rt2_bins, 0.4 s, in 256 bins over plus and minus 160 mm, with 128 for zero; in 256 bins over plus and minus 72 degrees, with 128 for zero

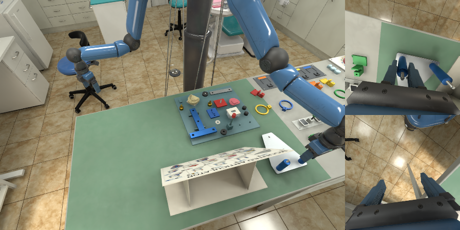R 492 -397 66, 0 0 -100, 0 100 0, 94. L 326 760 73, 0 0 -100, 77 -63 0, 30. Base. Camera 870 462 761, -51 -36 -79, -53 85 -4

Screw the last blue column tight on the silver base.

0 128 128 128 128 128 128 0 128 128 128 128 128 128 197 128 128 128
